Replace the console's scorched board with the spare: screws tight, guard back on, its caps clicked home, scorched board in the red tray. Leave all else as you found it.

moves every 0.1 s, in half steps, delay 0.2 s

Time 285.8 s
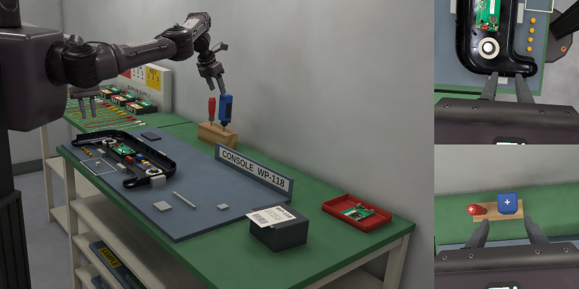C520 R507604698533591525560500420062e473547607 L379635688521594473421500439030e301543671

hold
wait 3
R496498496
hold
R494496497
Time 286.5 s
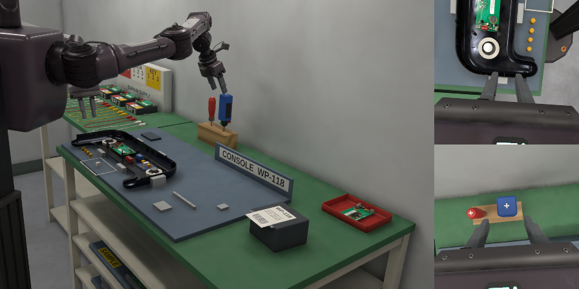C520 R508604698534591525559500419062e471546608 L379635688521594473421500439030e301543671

hold
hold
R500510500500502500500
R507522505
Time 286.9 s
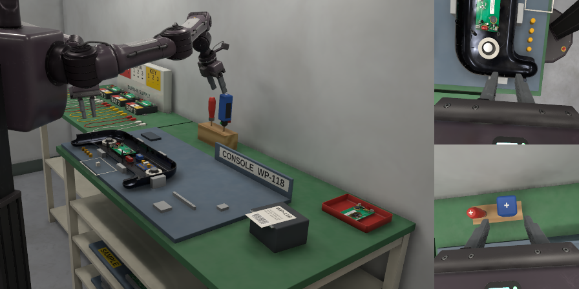C520 R508604698534591525559500419062e472546608 L379635688521594473421500439030e301543671

R517538509
R521550514
R521556514
R521558514
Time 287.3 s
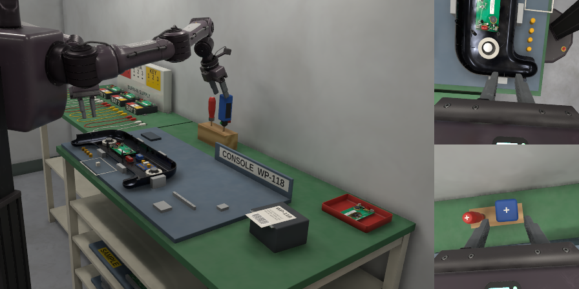C520 R511610700534591524558500419062e470548611 L379635688521594473421500439030e301543671

R517550512
R512540508
R506528503
R501516499
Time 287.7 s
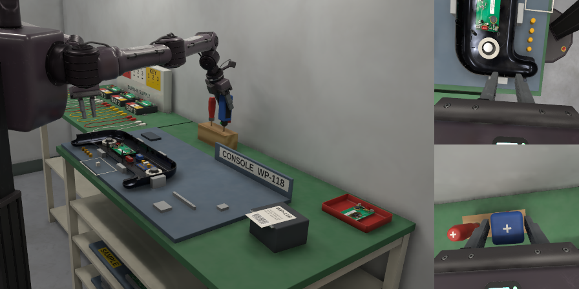C520 R516623704534591524558500419062e466555617 L379635688521594473421500439030e301543671

R497506497
hold
R495496494
hold
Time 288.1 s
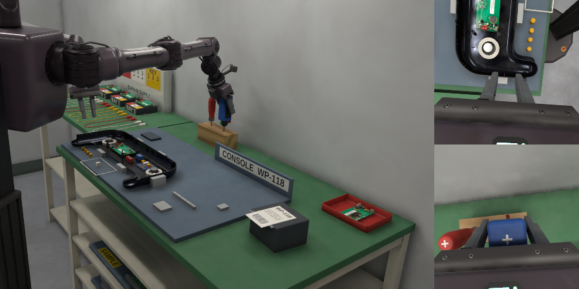C520 R518626705534591525558500419062e463557620 L379635688521594473421500439030e301543671

R495498494500500500460
R495498494500500500460
R495498494500500500460
hold
R493498493501500499460
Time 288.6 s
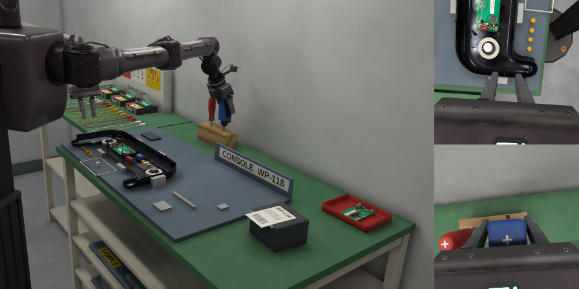C520 R518626705534591524558500419062e463557620 L379635688521594473421500439030e301543671

R493498493501500499460
R495496494500500500490
R496486496500500500490
R495472494500500500490
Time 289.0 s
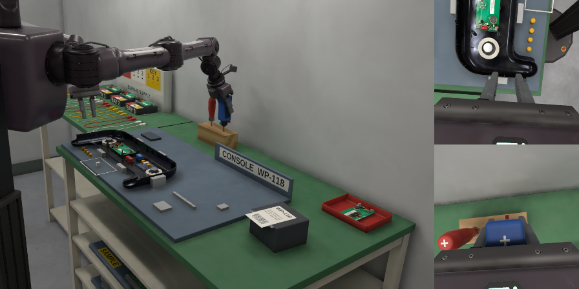C520 R518626705535590525558500419042e464557619 L379635688521594473421500439030e301543671

R493448495
R495432494
R493426493
R493428493
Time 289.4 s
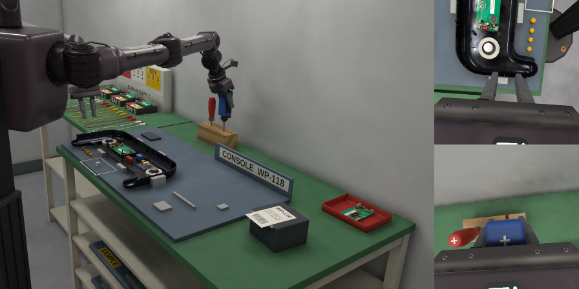C520 R518619705534591524558500419042e463555620 L379635688521594473421500439030e301543671

R492444494
R490466493
R492484491
hold
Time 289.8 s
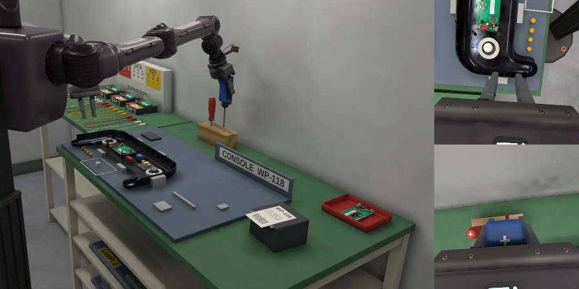C520 R518606705534591525558500419042e458548623 L379635688521594473421500439030e301543671

hold
hold
hold
hold
R480496481
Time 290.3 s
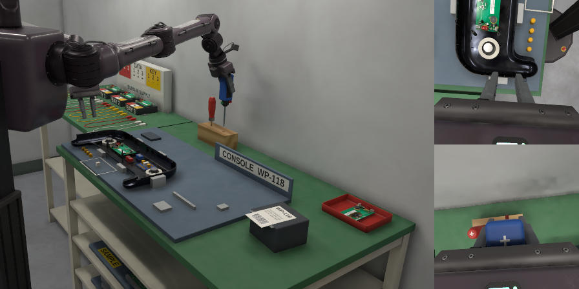C520 R518605705535591525558500419042e456548624 L379635688521594473421500439030e301543671

R466492472
R453486461501498501500
R441484457501494501500
R427484456500488500500e539492445
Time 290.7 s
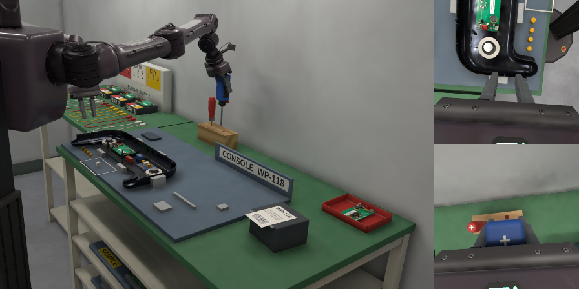C520 R514605702535590525558500419042e465547616 L379635688521594473421500439030e301543671

R413488456500476500500e533478442
R401494455499464501500e528474439
R396500455499452501500e522472439
R393504458499444501500e518482445
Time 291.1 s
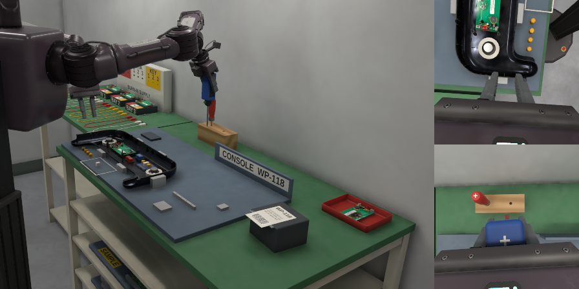C520 R498602693531590530569500427042e476545601 L379635688521594473421500439030e301543671

R391506459499440501500e517502451
R393506460499440501500e514510462
R393504461500440500500e510508469
R390504460500440500500e507506475
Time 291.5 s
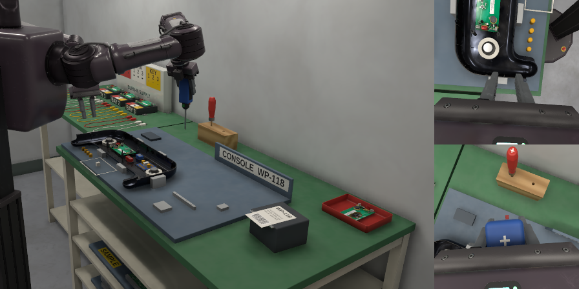C520 R475604684516590540592500462042e481542586 L379635688521594473421500439030e301543671

R391504459500440500500
R393502458500440500500
R390504458499438501500
R393504458499440501500
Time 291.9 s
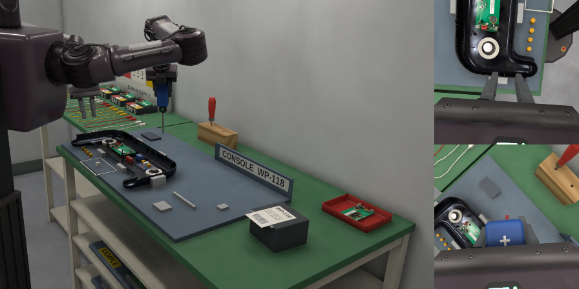C520 R454606676500590543600500500042e484545578 L379635688521594473421500439030e302543671

R400504459500444500500
R414508463500452500500e497492511
R436512472500464500500e495494515
R460520483500476500500e496512520
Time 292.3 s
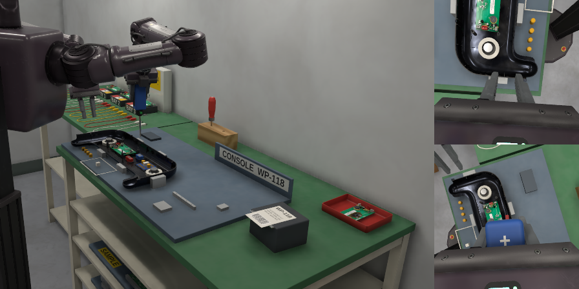C520 R429608666480590538588499547042e484546578 L379635688521594473421500439030e302543671

R476530492499488501500e499516517
R487532495e500510511
R496524496500498500500
R499514496
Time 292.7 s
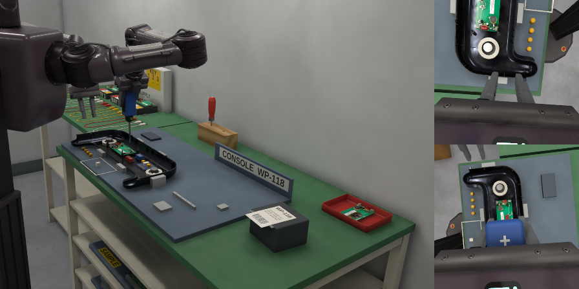C520 R422614663474591534580500560042e484547580 L379635688521594473421500439030e302543671

R497504497
hold
hold
hold
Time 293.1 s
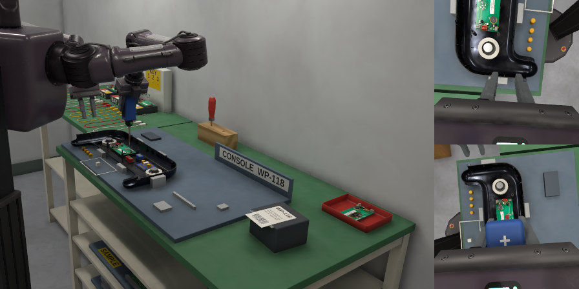C520 R422617662474591534579500561042e484548580 L379635688521594473421500439030e302543671

hold
R499496499
hold
R499496499
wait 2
R500502500
R501506499
hold
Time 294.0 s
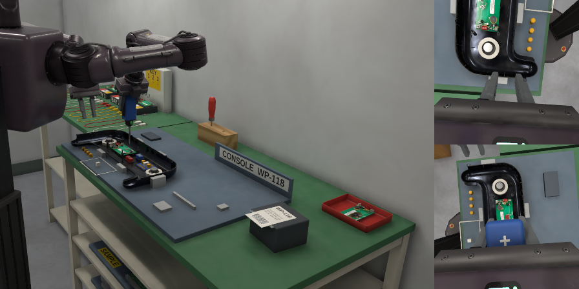C520 R422617663474591534579500561042e484548580 L379635688521594473421500439030e302543671

R499498499
R499496499
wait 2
R497496497
hold
R497502497
R497508497
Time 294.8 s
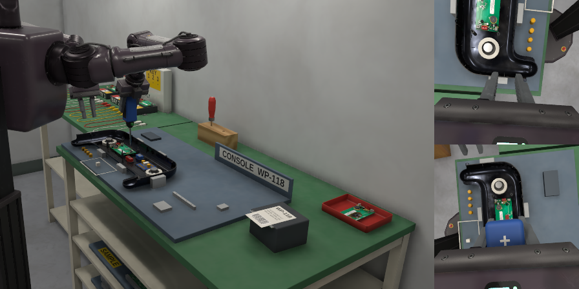C520 R422618663474591534579500561042e484549580 L379635688521594473421500439030e302543671

R496514498
R496516498
R496512498
hold
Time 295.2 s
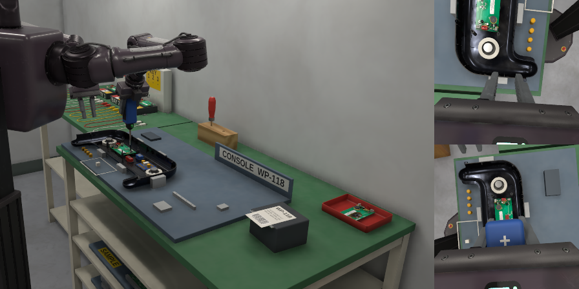C520 R422620663474591533579500561042e484550580 L379635688521594473421500439030e302543671

R499512499500500500500
hold
hold
hold
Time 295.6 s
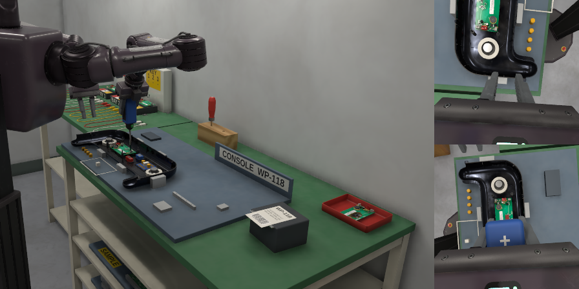C520 R422620663474591533579500562042e484549581 L379635688521594473421500439030e302543671

R499514499
R497516497
hold
hold
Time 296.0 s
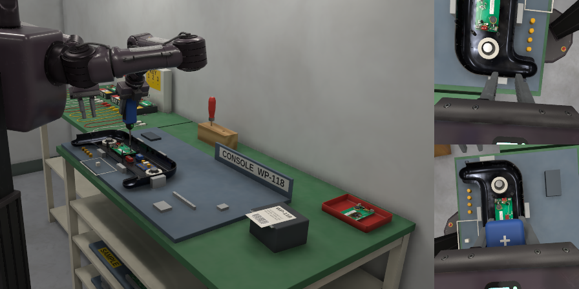C520 R422620663474591533579500562042e484550581 L379635688521594473421500439030e302543671

hold
hold
hold
hold
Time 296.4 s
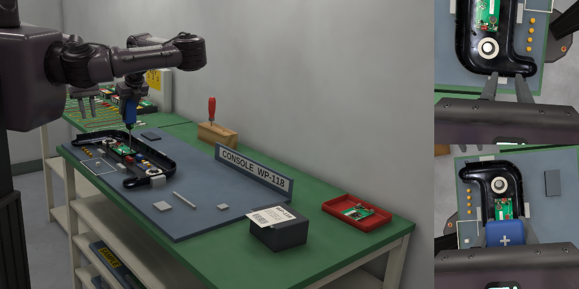C520 R422620663474591533579500562042e484549581 L379635688521594473421500439030e302543671

hold
R499516499
hold
R497516497
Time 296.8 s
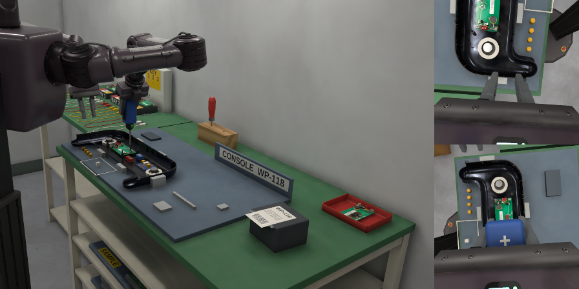C520 R422620663474591533578500562042e484550581 L379635688521594473421500439030e302543671

hold
R497516497
hold
hold
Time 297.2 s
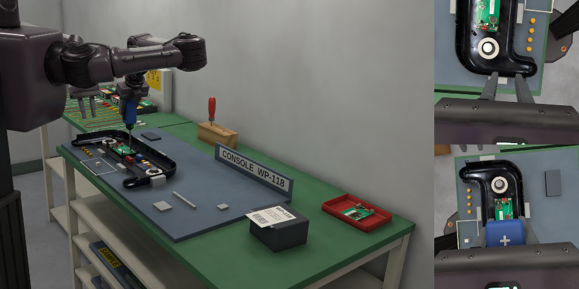C520 R422620663474591533578500562042e484550581 L379635688521594473421500439030e302543671

R499516499
hold
hold
R497518497
